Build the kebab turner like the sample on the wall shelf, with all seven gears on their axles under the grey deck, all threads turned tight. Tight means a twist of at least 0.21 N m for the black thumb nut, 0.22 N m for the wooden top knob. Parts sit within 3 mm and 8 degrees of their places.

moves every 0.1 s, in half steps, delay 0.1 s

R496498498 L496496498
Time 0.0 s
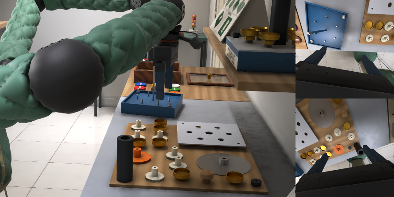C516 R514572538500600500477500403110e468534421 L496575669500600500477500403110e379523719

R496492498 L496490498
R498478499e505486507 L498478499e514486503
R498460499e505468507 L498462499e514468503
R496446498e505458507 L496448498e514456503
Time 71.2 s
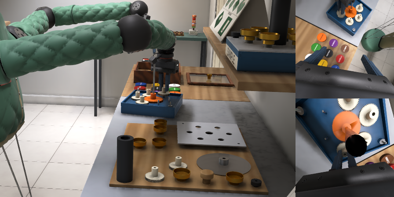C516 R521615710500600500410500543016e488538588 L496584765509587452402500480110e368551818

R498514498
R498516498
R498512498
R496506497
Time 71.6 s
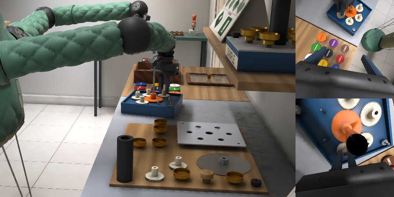C516 R522618710500600500410500543016e488540588 L496584765509587452402500480110e368551818

hold
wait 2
R498500500500500500522
hold
hold
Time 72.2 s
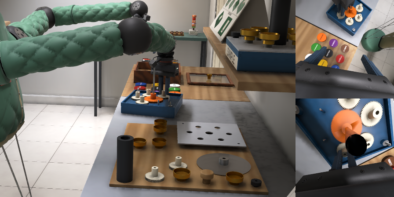C516 R521618710500600500410500543020e488540588 L496584765509587452402500480110e368551818

hold
R498496498
hold
hold
hold
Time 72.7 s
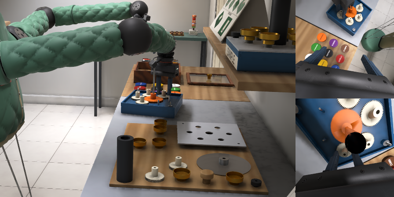C516 R521618710500600500410500543038e488540588 L496584765509587452402500480110e368551818

hold
R498476498500500500506
R499454496498502500500
R510440486493510503500
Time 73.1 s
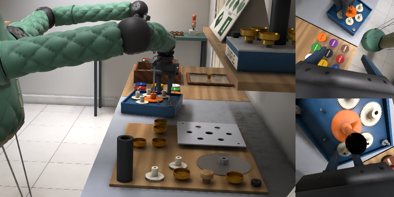C516 R522614709500600500410500544044e488538588 L496584765509587452402500480110e368551818

R523442469487518508500
R542452444482524511500
R551466421484526512500
R546478404489524508500
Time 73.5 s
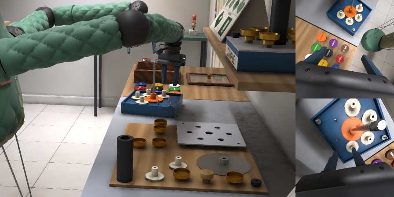C516 R530605699492599490418500557044e487534587 L496584765509587452402500481110e368551818

R534484394493518505500
R520490390496514501500
R512494387498510500500e507494422
R506498391500508500500e503494419
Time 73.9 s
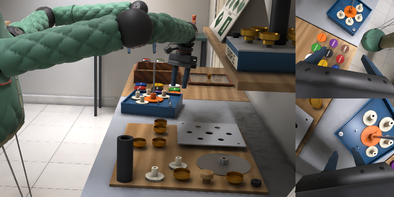C516 R535603677489599487425500566044e489531568 L496584765510587453402500480110e367551818

R502498391500508500500
R498500390500508500500
R494500390502506498500
R492500389502506498500
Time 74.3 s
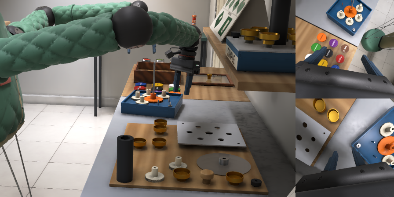C516 R535604654489599489429500570044e487529546 L496584765510587452402500480110e367551818

R489500391502506498500
R489500391502506498500e480498412
R489500391503504496500
R490500387503504496500
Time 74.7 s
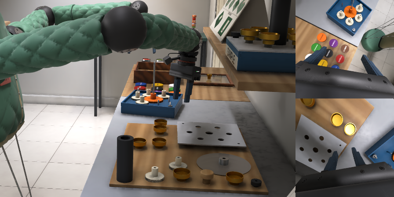C516 R534604631491599491431500573044e482527524 L496584765509587452402500480110e367551817

R489502391502504498500
R490500389502506498500
R490500389503506496500
R489500391503506496500e461506419
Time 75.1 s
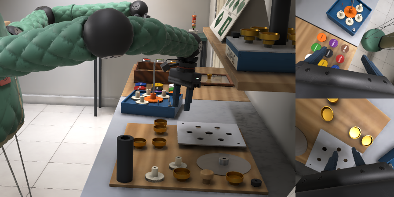C516 R532605608493600494434500575044e474529503 L496584765510587452402500480110e367551818

R488502389e458506422
R488502389502504498500e454510422
R489504391503506496500
R489504393503506496500
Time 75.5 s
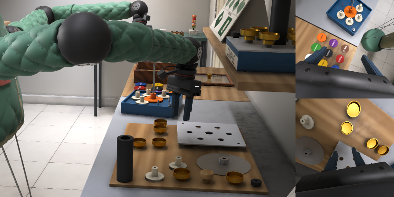C516 R530606585495600496437500578044e462530484 L496584765510587452402500480110e367551818

R490506389503506496500
R487510391503506496500e446520432
R489514391503506496500e446520436
R489518395503504496500e447524441
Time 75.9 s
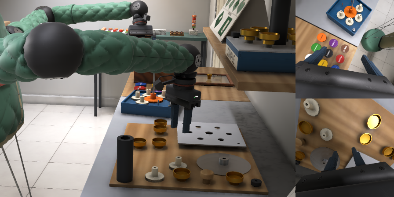C516 R528609562497600498440500580044e449534467 L496584765510587452402500480110e367551818

R490524401503504496500
R492528424501506496500
R494530450501504496500
R498518477500502498500
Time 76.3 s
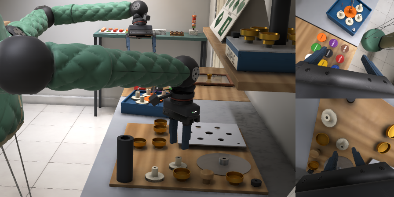C516 R527615547500600500443500582044e439539457 L496584765510587452402500480110e367551818

R497506491
hold
hold
R498516498
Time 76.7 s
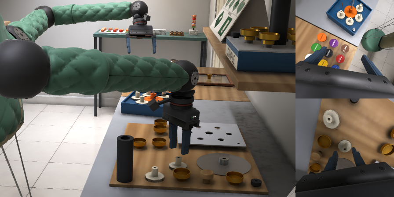C516 R526616546500600500443500582044e439539456 L496584765509587452402500480110e368551818

R498534500502502500500
R498540500
R498536498e516512511
R498522498
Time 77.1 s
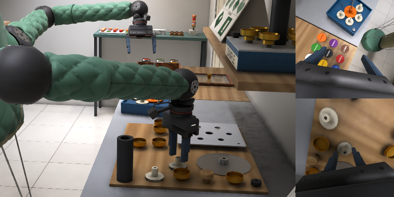C516 R526624546500600500444500583044e440543456 L496584765509587452402500481110e368551818

hold
hold
hold
R498498498500500500460
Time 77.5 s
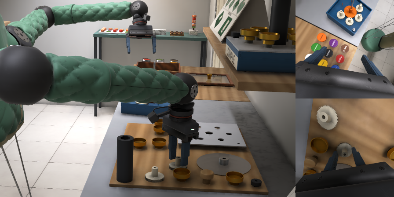C516 R526625546500600500444500583044e440542457 L496584765509587452402500480110e367551818

R498498500500500500460
R498498500500500500462
hold
hold
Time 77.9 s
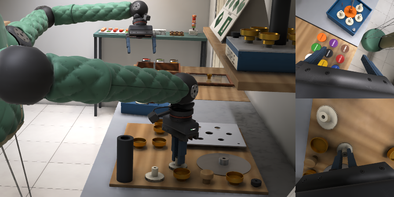C516 R527625546500600500444500583016e440542457 L496584765509587452402500480110e368551818

hold
R497476504
R499454516500504500500
R500444549500508502500
R503448582500510502500
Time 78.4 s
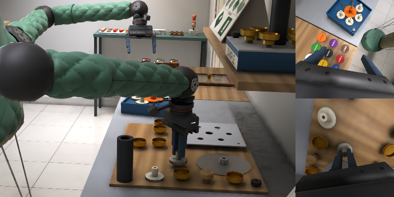C516 R527618550499600500446499584016e442540459 L496584765510587453402500480110e367551818

R504458602498510502500e566468568
R505470606498510502500e569468576
R504476612500510502500e572474583
R504482612500510500500
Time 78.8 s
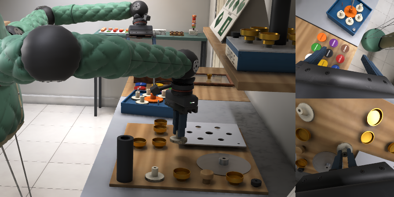C516 R528611573498600499453500588016e455533473 L496584765509587452402500481110e368551818

R504482612500510500500
R502486612500510500500
R504488612502510502500e563492595
R504488612502508502500e559488599
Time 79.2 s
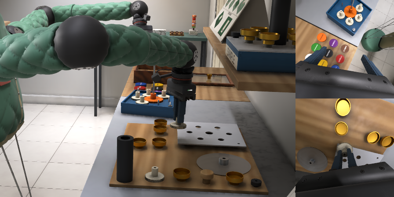C516 R529608597497600499459500591016e467530490 L496584765509588453402500481110e368551818

R504488612500508500500
R502488614500508500500
R502488610500510500500
R504488612500510500500
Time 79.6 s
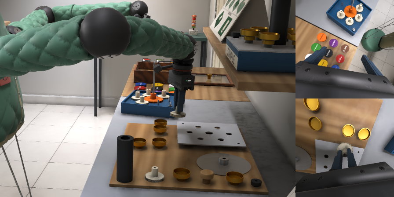C516 R530607621496600498465500594016e477527510 L496584765509587452402500481110e367551818

R504488612500508500500e540498612
R502488612500508500500e536500613
R502488614502508500500e532504613
R500490611502508500500
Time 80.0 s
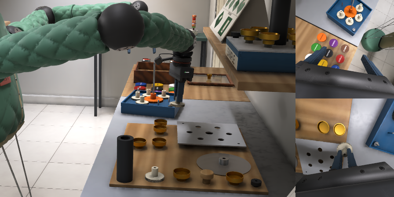C516 R531605645495600498471500596016e484526531 L496584765509587452402500481110e367551818

R498490613500508500500
R496492613500508500500
R492496612500508498500
R486500613503506496500
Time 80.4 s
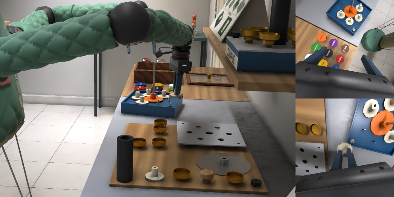C516 R531604669494600498477500597016e487527553 L496584765509587452402500481110e368551818

R480504610503504494500
R477512602503504492500
R480520576501502492500
R484526550501502494500e500516563
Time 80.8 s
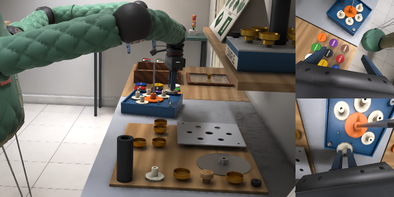C516 R527607691498600499479500598016e488528572 L496584765509587452402500481110e368551818

R493516519503500496500
R497504504502500498500
hold
hold
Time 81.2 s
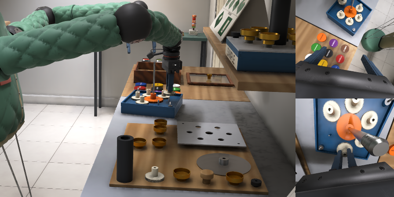C516 R526610693500600500480500598016e488529574 L496584765509587453402500481110e368551818

R498502500
R498508500
R498512498
R499512496
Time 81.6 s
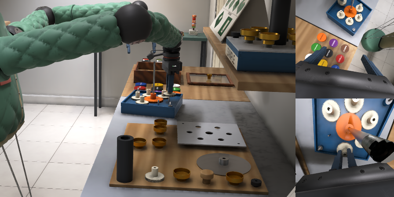C516 R527612694500600500480500598016e488530575 L496584765509587452402500480110e368551818

R496512497
R496510497
hold
R498500498
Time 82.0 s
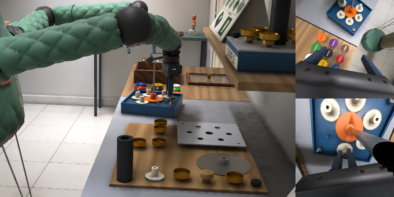C516 R526614693500600500480500598016e488531574 L496584765509587452402500480110e368551818

hold
hold
R498506498
R498514498
R498518498
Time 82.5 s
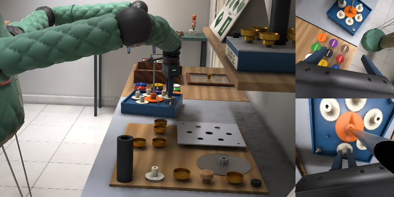C516 R526616693500600500480500598016e489532575 L496584765509587452402500480110e368551818

R498512498
hold
R498498500
hold
hold
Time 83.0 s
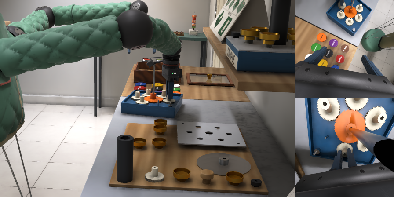C516 R527618693500600500480500598016e489533575 L496584765509587452402500480110e368551818

R496498497500500500522
hold
R498498498
hold
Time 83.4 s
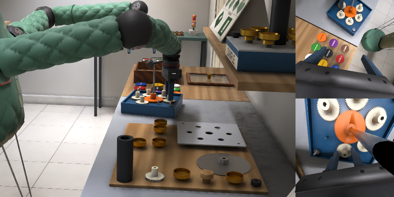C516 R526618693500600500480500598038e489533575 L496584765509587452402500480110e368551818

hold
hold
R498474498500500500506
R499450494
R501440472499504504500
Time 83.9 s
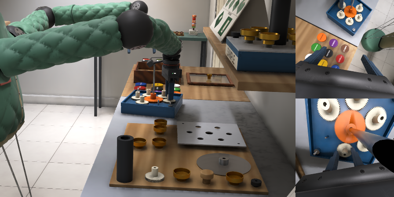C516 R527615693500600500480500598043e488531574 L496584765509587452402500480110e368551818

R505446444499508508500
R510456413499510508500
R509472396499508508500
R503484383499506506500
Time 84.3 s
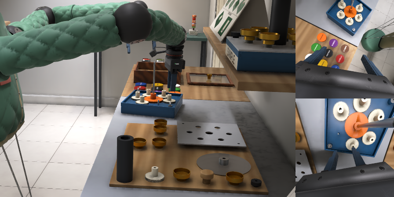C516 R528606680495600499485500599044e488527559 L496584765509587452402500481110e368551818

R496492386499504504500
R493494383500504502500e488494411
R489496383
R487496382498502500500
